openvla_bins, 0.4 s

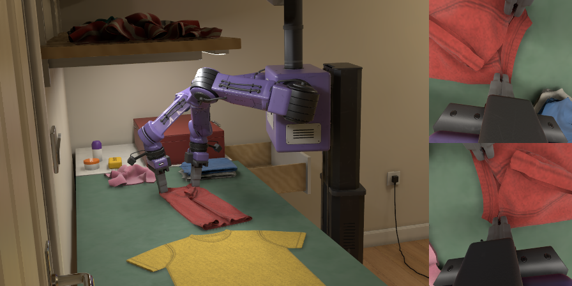R -186 165 1976, 18 94 29, 42 19 -89, 4. L -72 148 2029, -10 98 17, -42 -20 89, 4. Base. Camera 1398, -4 -97 -22

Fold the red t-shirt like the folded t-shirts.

132 98 112 134 126 131 0 132 98 111 135 129 132 0 128 128 128
